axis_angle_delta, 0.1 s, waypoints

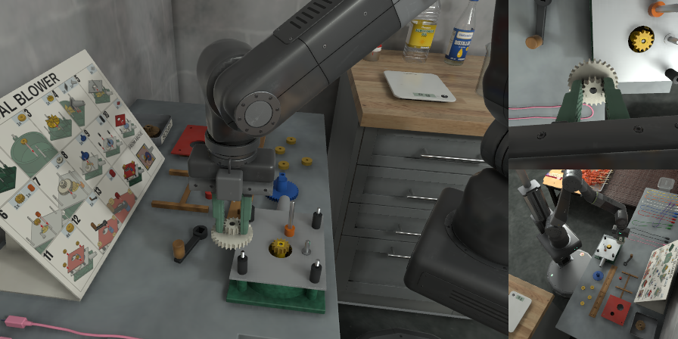R 401 324 134, 0 0 -100, -86 -51 0, 25. Base. Camera 145 662 514, 46 -70 -55, -82 -57 3

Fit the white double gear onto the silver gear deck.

position: -5.5 -5.8 -0.1; rotation: -0.03 0.05 -1.00 6.1; gripper: 0.0
base: 0.1 0.0 0.0
